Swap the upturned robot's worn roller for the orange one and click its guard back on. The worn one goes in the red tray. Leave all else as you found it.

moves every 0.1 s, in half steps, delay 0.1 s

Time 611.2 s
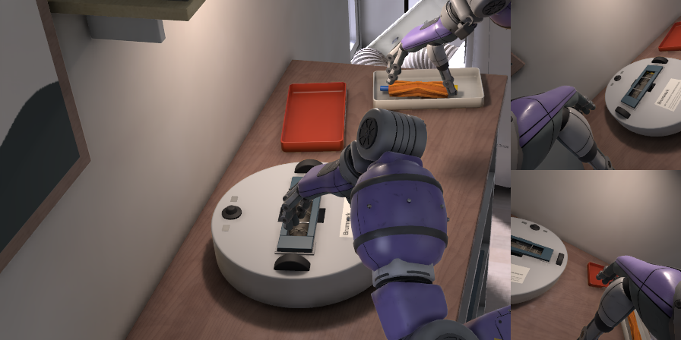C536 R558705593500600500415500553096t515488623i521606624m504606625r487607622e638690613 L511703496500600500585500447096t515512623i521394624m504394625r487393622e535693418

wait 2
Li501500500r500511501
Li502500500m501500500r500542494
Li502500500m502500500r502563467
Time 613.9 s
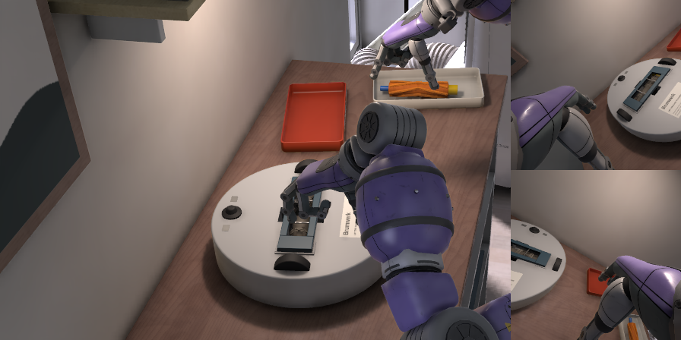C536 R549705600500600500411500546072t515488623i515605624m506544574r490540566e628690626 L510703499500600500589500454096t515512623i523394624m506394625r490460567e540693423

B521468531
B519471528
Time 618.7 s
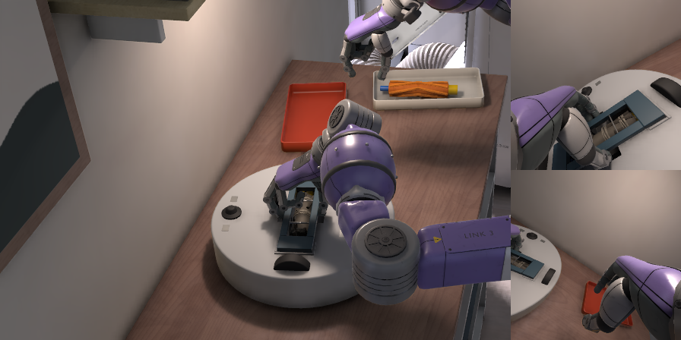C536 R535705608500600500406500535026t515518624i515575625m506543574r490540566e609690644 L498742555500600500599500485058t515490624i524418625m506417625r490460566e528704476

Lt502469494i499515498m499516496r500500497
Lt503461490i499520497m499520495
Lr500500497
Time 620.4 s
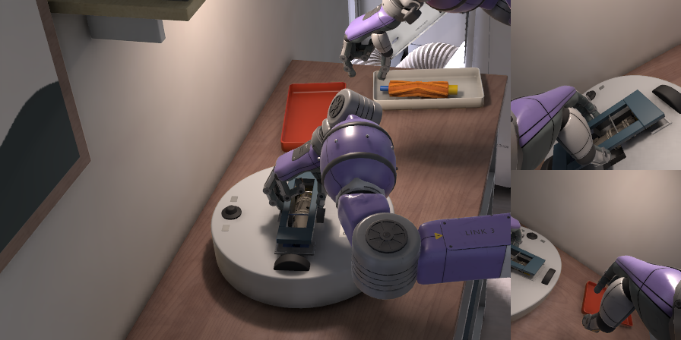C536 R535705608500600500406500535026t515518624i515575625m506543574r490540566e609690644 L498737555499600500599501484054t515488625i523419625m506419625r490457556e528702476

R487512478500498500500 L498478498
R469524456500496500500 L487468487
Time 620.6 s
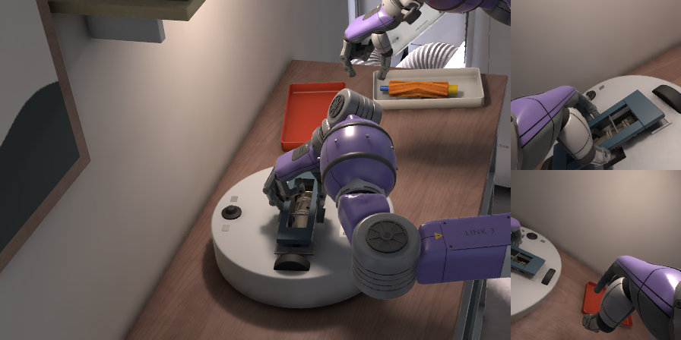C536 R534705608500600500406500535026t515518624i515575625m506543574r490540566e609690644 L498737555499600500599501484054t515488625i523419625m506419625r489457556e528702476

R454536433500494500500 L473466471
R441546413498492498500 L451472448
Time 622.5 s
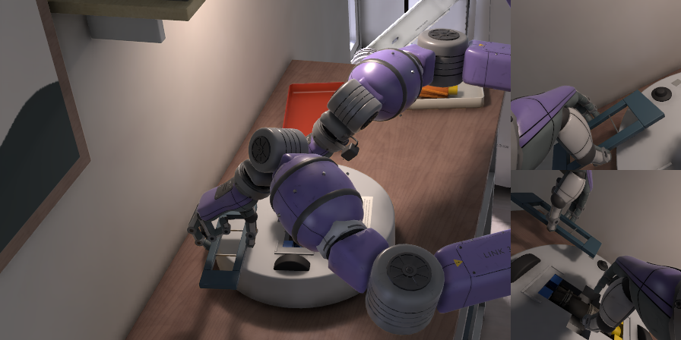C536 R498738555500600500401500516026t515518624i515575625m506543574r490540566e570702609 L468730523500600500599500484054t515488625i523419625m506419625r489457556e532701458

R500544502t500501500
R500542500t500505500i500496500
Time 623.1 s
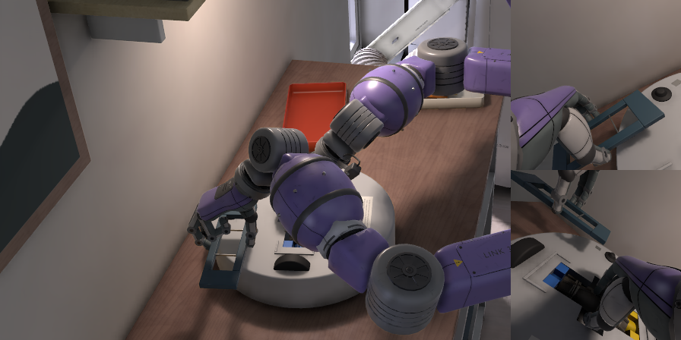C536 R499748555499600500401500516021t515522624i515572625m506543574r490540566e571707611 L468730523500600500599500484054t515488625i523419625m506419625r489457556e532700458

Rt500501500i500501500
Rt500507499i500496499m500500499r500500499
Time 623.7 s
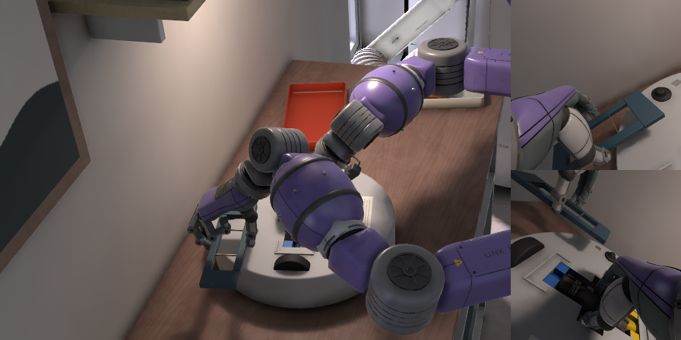C536 R499748555500600500401500516018t515523624i515569625m506543572r490540564e571707611 L468730523500600500599500484054t515488625i523419625m506419625r489457556e532701458

R500492500i502487497m500500497
R500478500m500500497r500500497
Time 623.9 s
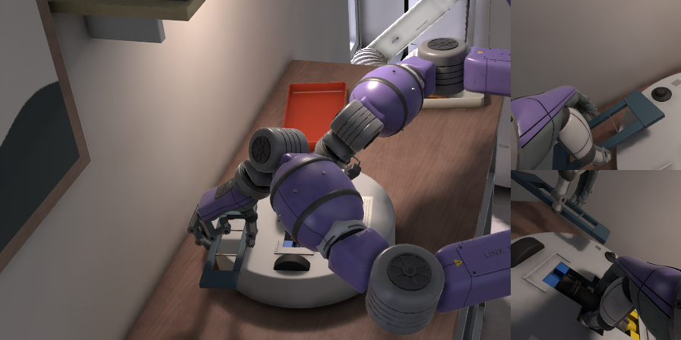C536 R499748555499600500401500516018t515523624i515569625m506544570r490540562e571707611 L468730523500600500599500484054t515488625i523419625m506419625r489457556e532701458

R500460500m500500497
R500446500m500500497r500501497
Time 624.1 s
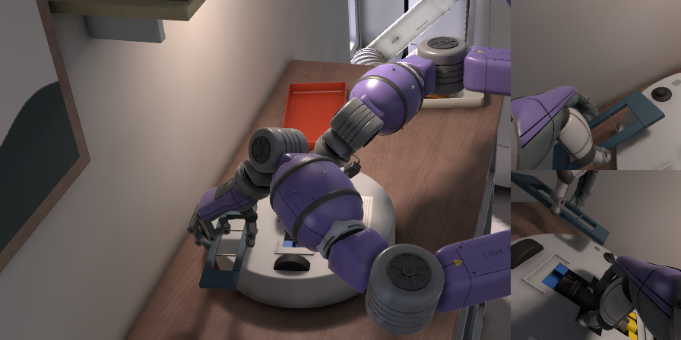C536 R498746555499600500401500516018t515523624i516569625m506544568r490540561e571706611 L468730523500600500599500484054t515488625i523419625m506419625r489457556e532701458

R501440512
R503446530504500499500m500500497r500501498
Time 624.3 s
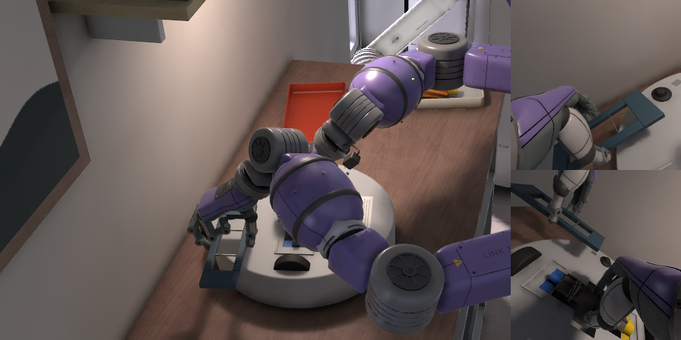C536 R498741555499600500401499516018t515523624i516569625m506544566r490540559e571703610 L468730523500600500599500484054t515488625i523419625m506419625r489457556e532701458

R506454560506500501500
R510462588506500501500m500501498r500501498
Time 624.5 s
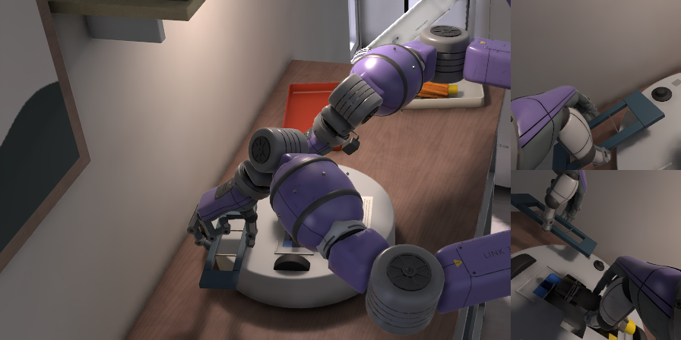C536 R499735558499600501401499516018t515523624i516569625m506544565r490541558e572700612 L468730523500600500599500484054t515488625i523419625m506419625r489457556e532700458

R511470610
R512482616502500500500
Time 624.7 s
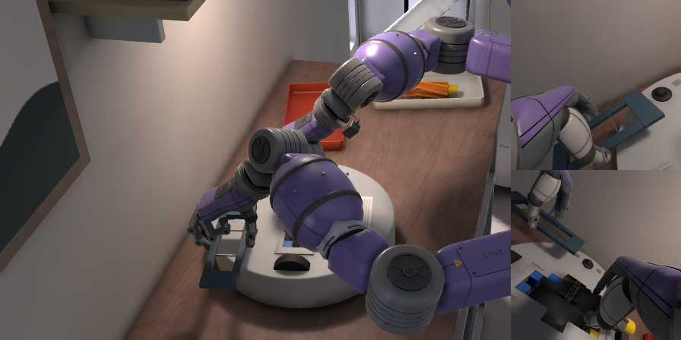C536 R500731567499600503401499516018t515523624i516569625m506544563r490542557e575698617 L468730523500600500599500484054t515488625i523419625m506419625r489457556e532701458

R510490617
R511496619
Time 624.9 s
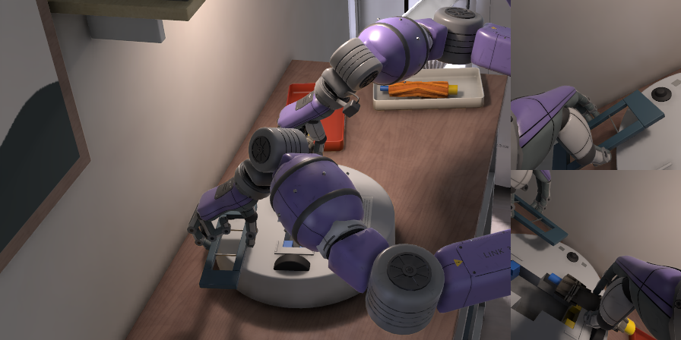C536 R501729579499600504401498516018t515523624i516569625m506544563r490542556e580698624 L468730523500600500599500484054t515488625i523419625m506419625r489457556e532701458

R511500621
R513506618498500500500
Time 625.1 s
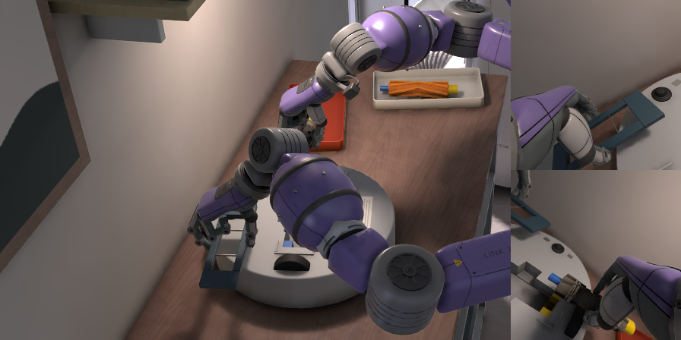C536 R502728592499600504401498516018t515523624i516569625m506545563r490542556e586698630 L468730523500600500599500484054t515488625i523419625m506419625r489457556e532701458

R511510621496500501500
R510514617496502501500
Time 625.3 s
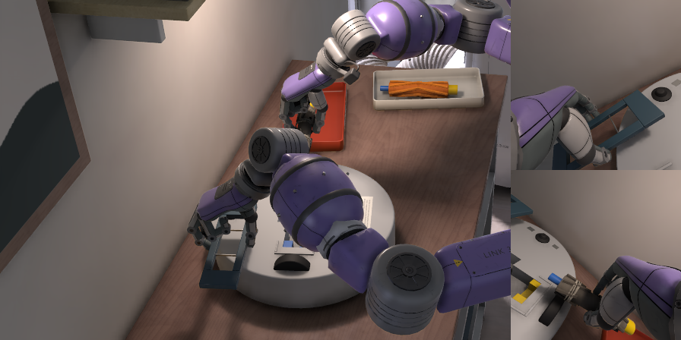C536 R503729605499600503401499516018t515523624i516569625m506545563r490542556e592700635 L468730523500600500599500484054t515488625i523419625m506419625r489457556e532701458

R510520615496504501500
R512524614496504501500
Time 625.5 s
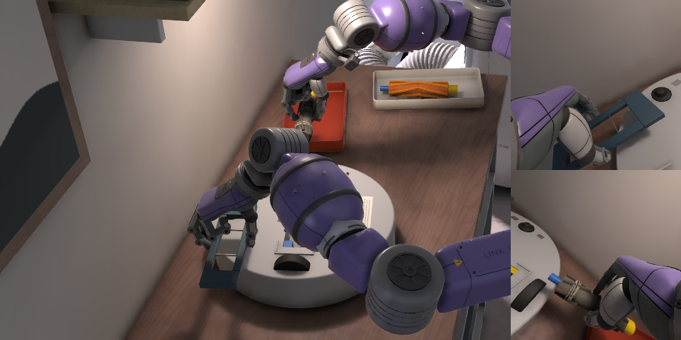C536 R504730617499600502401499517018t515523624i516569625m506545563r490542556e597701639 L468730523500600500599500484054t515488625i523419625m506419625r489457556e532701458

R512528614496506499500
R512532614498508498500
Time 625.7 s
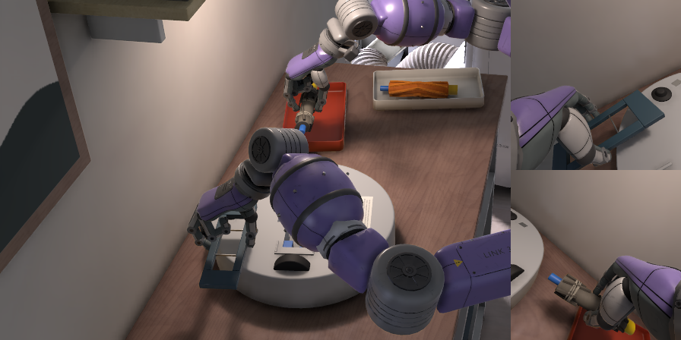C536 R506733629499600500402499518018t515523624i516569625m506545563r490542556e601703641 L468730523500600500599500484054t515488625i523419625m506419625r489457556e532701458

R512538606500510500500
R511542592500512500500
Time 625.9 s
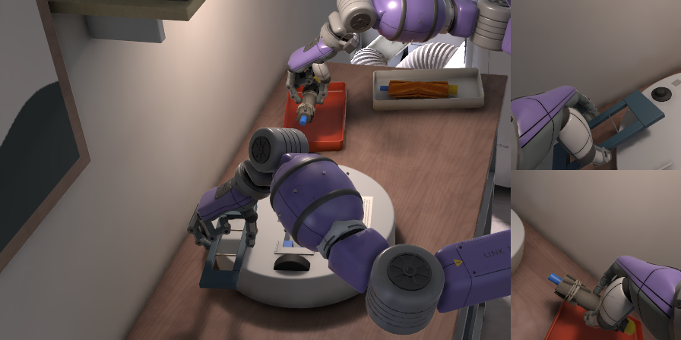C536 R507736641499600499402500521018t515523624i516569625m506545563r490542556e604704643 L468730523500600500599500484054t515488625i523419625m506419625r489457556e532701458

R508536570502510500500
R504526544502508500500
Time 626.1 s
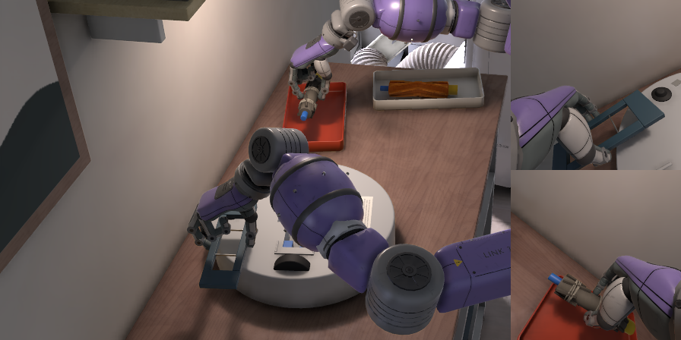C536 R508741651499600498403500525018t515523624i516569625m506545563r490542556e605706643 L468730523500600500599500484054t515488625i523419625m506419625r489457556e532701458

R503514522502506500500
hold
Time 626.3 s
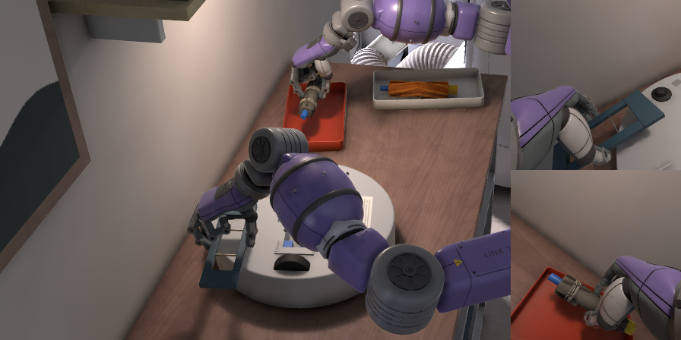C536 R509744657499600499404500527018t515523624i516569625m506545563r490542556e606707643 L468730523500600500599500484054t515488625i523419625m506419625r489457556e532701458

hold
hold
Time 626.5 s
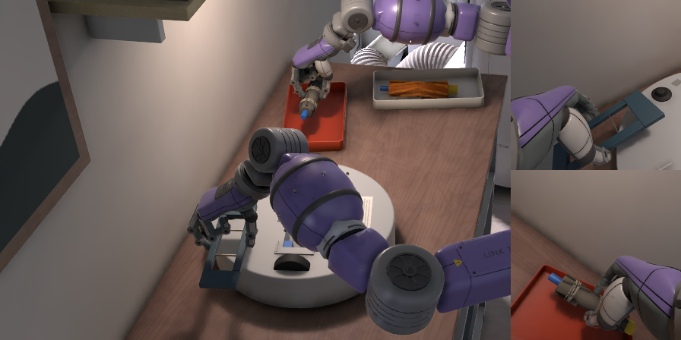C536 R509745658500600499404500529018t515523624i516569625m506545563r490542556e606707643 L468730523500600500599500484054t515488625i523419625m506419625r489457556e532701458

R502512498502500500500
R503526497 Li499520497m499519495
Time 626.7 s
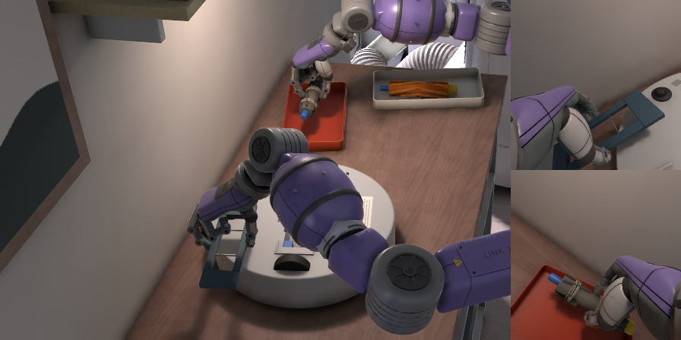C536 R509745658500600499404500529018t515523624i516569625m506545563r490542556e606707643 L468730523500600500599500484054t515488625i523419625m506419625r489457556e532701458

R503542497
R504548499
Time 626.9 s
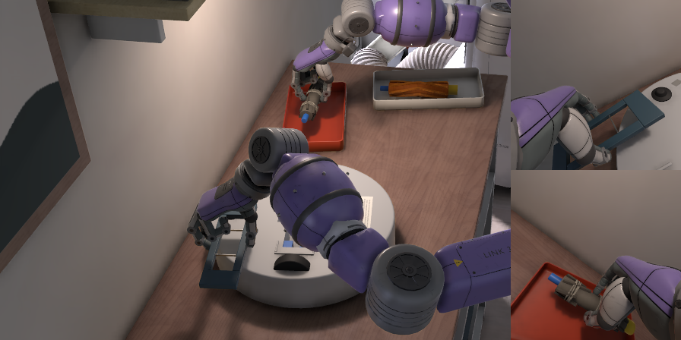C536 R509747657500600500404500529018t515523624i516569625m506545563r490542556e606708644 L468730523500600500599500484054t515488625i523419625m506419625r489457556e532701458

R502542500
R500530500t501511498i500490498r500501500
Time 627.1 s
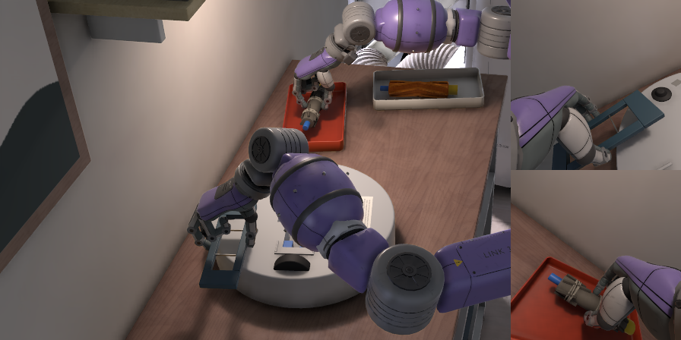C536 R510752657500600500404500529018t515523624i516569625m506545563r490542556e607711644 L468730523500600500599500484054t515488625i524419625m506419625r489457556e532701458

R500514498t500504499i500497499
R500506498t500499500i500501500r500499500
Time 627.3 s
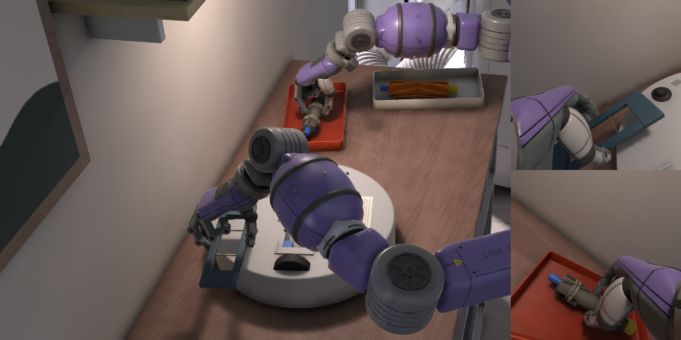C536 R510756657500600500404500529018t515523624i516570625m506545563r490542556e607712644 L468730523500600500599500484054t515488625i524419625m506419625r489457556e532701458

Rt500498500i501501500r500499500
R500500500t500498500i501501500
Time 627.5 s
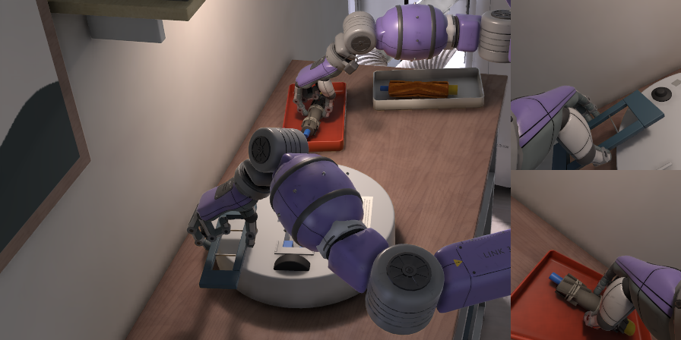C536 R510756657500600500404500529020t515523624i515571625m506545563r490543556e607712644 L468730523500600500599500484054t515488625i524419625m506419625r489457556e532701458

Rt500498500i500502500
Rt500494500i500505500m500500502r500500502
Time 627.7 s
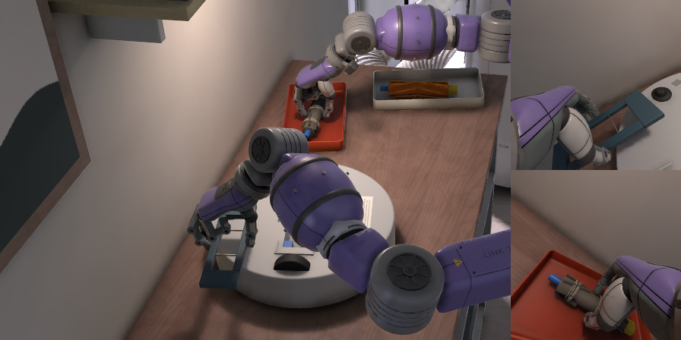C536 R510757657500600500404500529022t515521625i516572625m506545563r490542556e607712644 L468730523500600500599500484054t515488625i524419625m506419625r489457556e532700458

Rm500499506r500499505
Rt500496500i500504500m500498507r500499505
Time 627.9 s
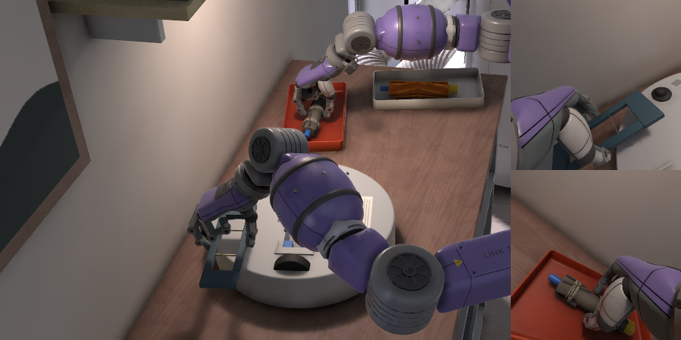C536 R510756657500600500404500529024t515519625i516573625m506545563r490542556e607712644 L468730523500600500599500484054t515488625i524419625m506419625r489457556e532701458

Rm500499507r500499506
R500498500i499501500m500500505r500499505
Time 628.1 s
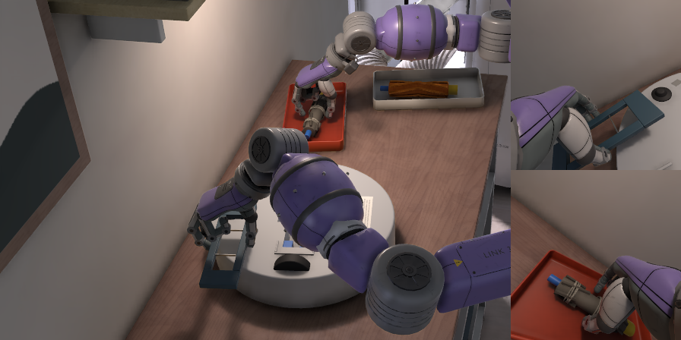C536 R510756657500600500404500529029t515516625i516576625m506543568r490541560e607712644 L468730523500600500599500484054t515488625i524419625m506419625r489457556e532701458

R500488500m500501504r500499504
R500472500
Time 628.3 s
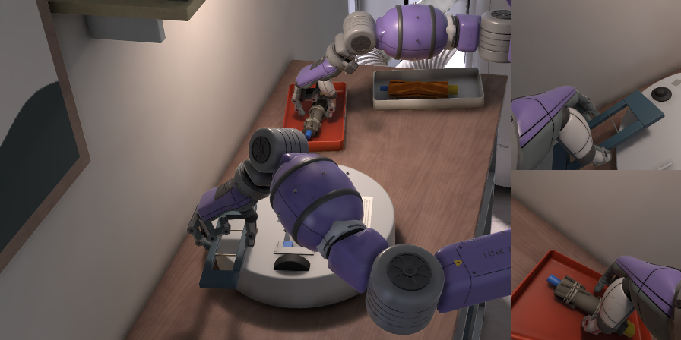C536 R510756657500600500404500529029t515516625i516577625m506543572r490540563e607712644 L468730523500600500599500484054t515488625i524419625m506419625r489457556e532701458

R502454502500502500500r500500501
R509444504500508500500
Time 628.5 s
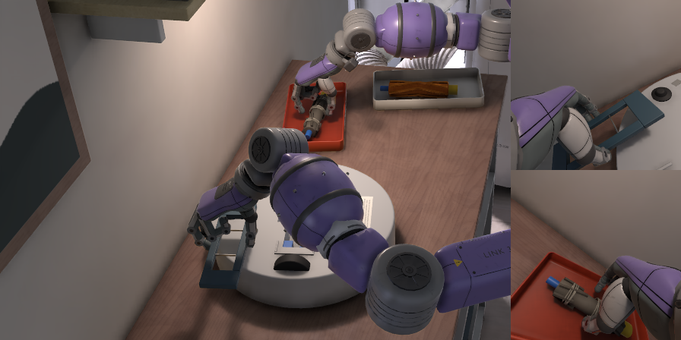C536 R510754657500600500404500529030t515515625i515577625m506544574r490540565e607711644 L468730523500600500599500484054t515488625i524419625m506419625r489457556e532701458

R529448510500526498500r500500501
R552458519499544496500
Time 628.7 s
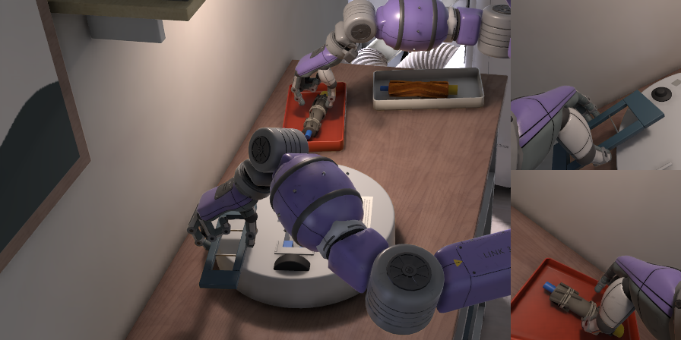C536 R510748657500600500405500531030t515515625i515577625m506544574r490540565e608709644 L468730523500600500599500484054t515488625i524419625m506419625r489457556e532701458

R574470526499560496500
R582482528497566497500
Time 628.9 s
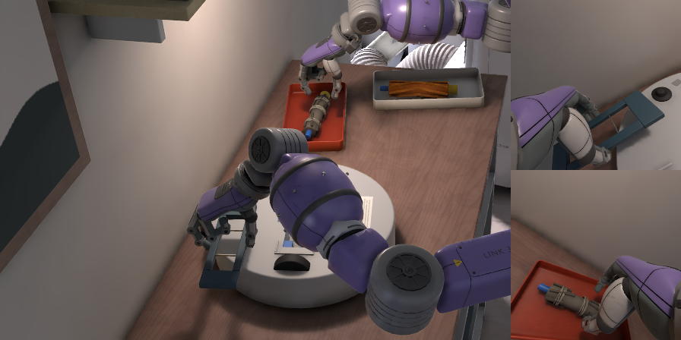C536 R515743659501600500411501545030t515515625i515577625m506544574r490540566e611707646 L468730523500600500599500484054t515488625i524419625m506419625r489457556e532701458

R589488529497568497500
R593492530497570497500
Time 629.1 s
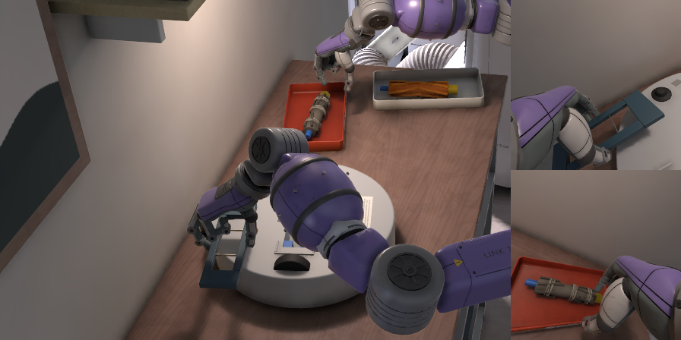C536 R524741662502600499424502565030t515515625i515577625m506544574r490540566e617706648 L468730523500600500599500484054t515488625i524419625m506419625r489457556e532701458

R595498529498570498500
R599502531500572498500
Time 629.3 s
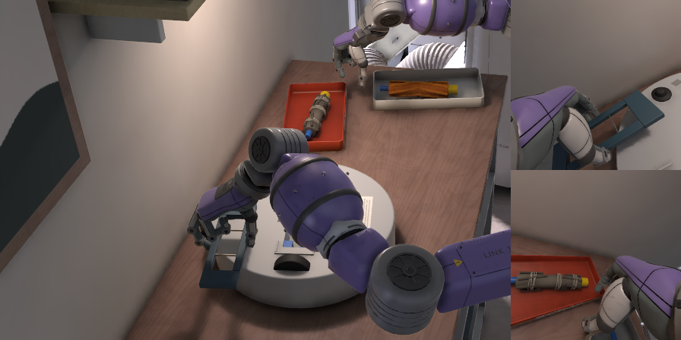C536 R534740665502600497442503582030t515515625i515577625m506544574r490540566e622705649 L468730523500600500599500484054t515488625i524419625m506419625r489457556e532701458

R601506528500570498500e543494507
R605510529500570498500e546492506
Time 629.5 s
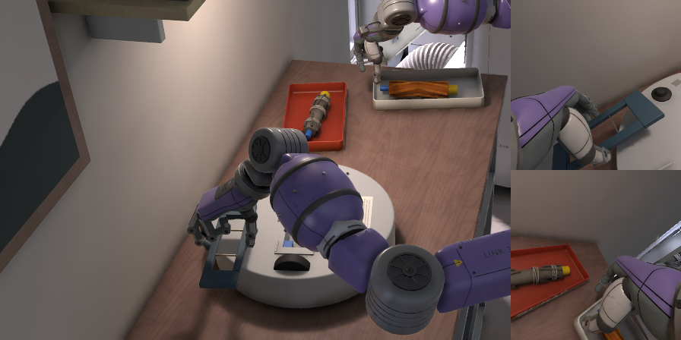C536 R544740668501600497465503594030t515515625i515577625m506544574r490540566e627705650 L468730523500600500599500484054t515488625i524419625m506419625r489457556e532701458

R598514527500562498500
R590520525502556498500
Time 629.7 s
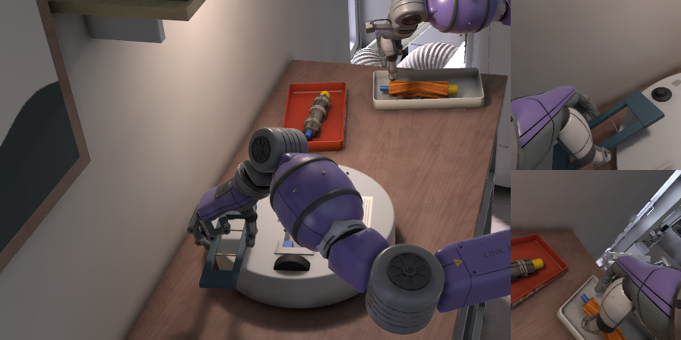C536 R555741671500600497490503599030t515515625i515577625m506544574r490540566e633704651 L468730523500600500599500484054t515488625i524419625m506419625r489457556e532700458

R566518518502540498500
R539514509502524500500
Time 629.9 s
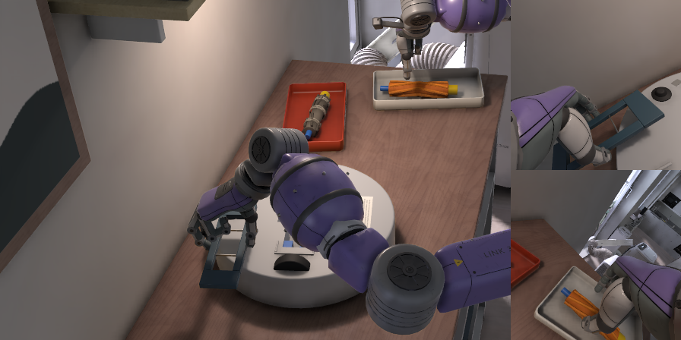C536 R565743674499600498511502599030t515515625i515577625m506544574r490540566e637704651 L468730523500600500599500484054t515488625i524419625m506419625r489457556e532700458

R517508504500510500500
hold
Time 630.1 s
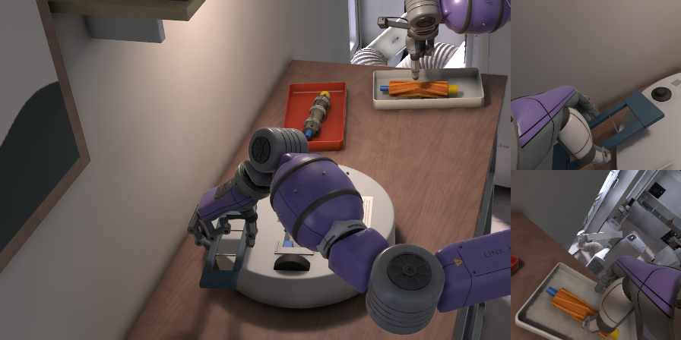C536 R569744675499600498521502598030t515515625i515577625m506544574r490540566e640705651 L468730523500600500599500484054t515488625i524419625m506419625r489457556e532700458

R500502500
R500502500500500498500
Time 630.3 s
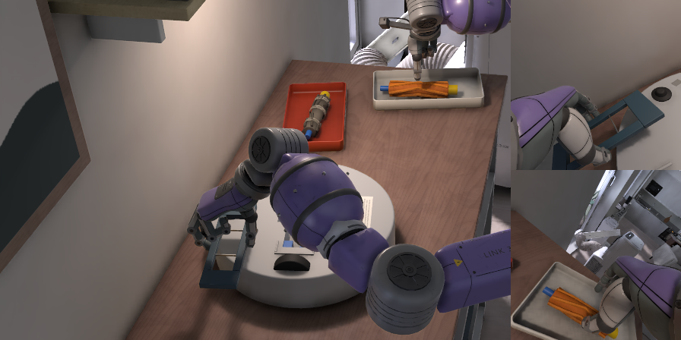C536 R570744675499600498522502598030t515515625i515577625m506544574r490540566e640705651 L468730523500600500599500484054t515488625i524419625m506419625r489457556e532700458

R500500500
hold
